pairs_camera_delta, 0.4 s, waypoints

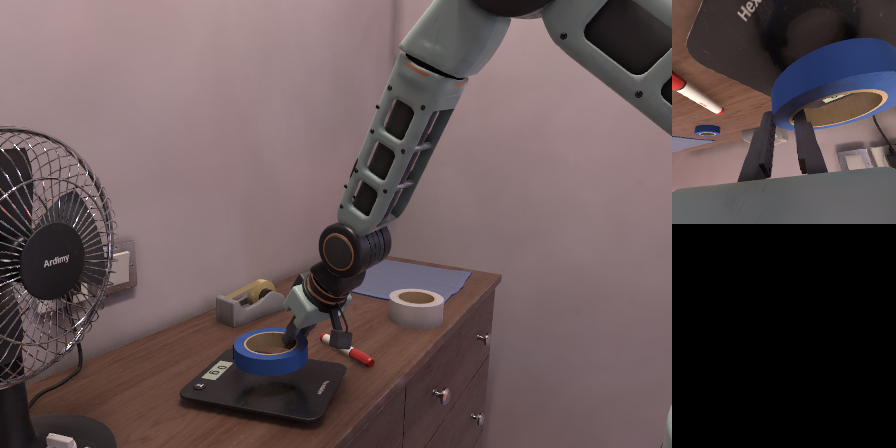R -72 189 803, -42 70 57, -72 12 -68, 19. Camera 406, 2 -98 -20

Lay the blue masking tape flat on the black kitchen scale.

position x=+12 y=+11 z=-3 rotation rx=-0.1 ry=+0.0 rz=-0.1 grip=-18
